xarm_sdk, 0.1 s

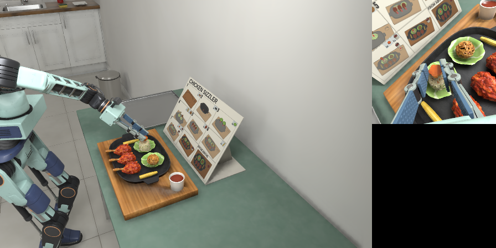R 579 -101 101, 75 -20 -63, -25 -97 0, 27. Base. Camera 697 -1159 807, 6 85 -53, 100 -7 -1
arm.set_servo_cartesian([579.3, -100.7, 101.1, -179.9, -51.1, -14.8])
arm.set_gripper_position(165)
base.move(0.0, 0.0, 0.0)

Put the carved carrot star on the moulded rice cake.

arm.set_servo_cartesian([578.1, -99.4, 95.1, -179.9, -51.1, -14.7])
arm.set_gripper_position(142)
base.move(0.0, -0.1, 0.0)
